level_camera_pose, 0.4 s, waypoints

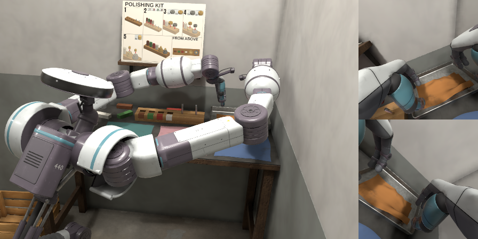R 426 645 1596, 20 98 -2, 12 0 99, 38, tips 22 29 153, 30 87 155, 5 87 155. L 241 645 1619, 24 97 -3, -11 0 -99, 38, tips 22 -29 153, 30 -87 154, 6 -87 154. Base. Camera 1582, 1 43 91, 100 -3 0
R606661649520598498512500599038t500500500i500500500m500500500 L560661655524597497489500401038t500500500i500500500m500500500 B500500500

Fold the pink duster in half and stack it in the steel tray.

R577659626512599498512501599046t500496500i500504500m500504500 L531660632514599499488501401046t499505500i500496500m500496500
